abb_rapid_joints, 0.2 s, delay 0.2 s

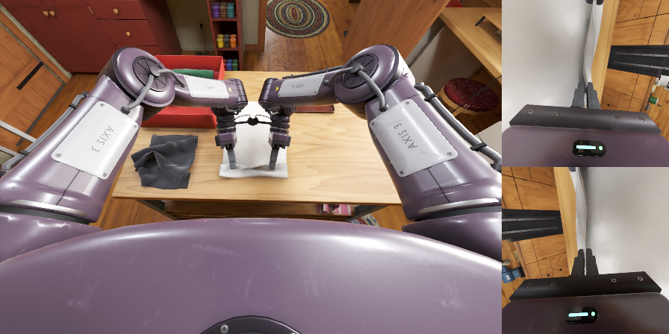R joints 90 -2 -144 54 -69 74 50, 407 -78 27, -72 14 -68, 69 0 -73, 3. L joints 90 -5 -145 52 -69 76 51, 408 64 27, -72 -14 -68, -69 0 73, 4. Torso joints 710. Base. Head 0 63. Camera 99 0 604, 46 0 -89, 0 -100 0
T_ROB_R: MoveAbsJ [90.5,-2.3,-143.9,54.2,-69.2,74.3,49.7], vmax, fine, tool0;
T_ROB_R: g_MoveTo 3.0;
T_ROB_L: MoveAbsJ [90.0,-4.7,-144.6,52.3,-68.6,75.7,51.1], vmax, fine, tool0;
T_ROB_L: g_MoveTo 4.4;
Set_torso [709.7];
Set_base [0.0,0.0,0.0];
Set_head [0.0,63.0];

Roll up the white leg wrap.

T_ROB_R: MoveAbsJ [91.0,-1.6,-143.1,55.4,-69.8,73.8,49.6], vmax, fine, tool0;
T_ROB_R: g_MoveTo 22.0;
T_ROB_L: MoveAbsJ [90.4,-4.5,-144.3,53.0,-69.0,75.8,51.0], vmax, fine, tool0;
T_ROB_L: g_MoveTo 22.4;
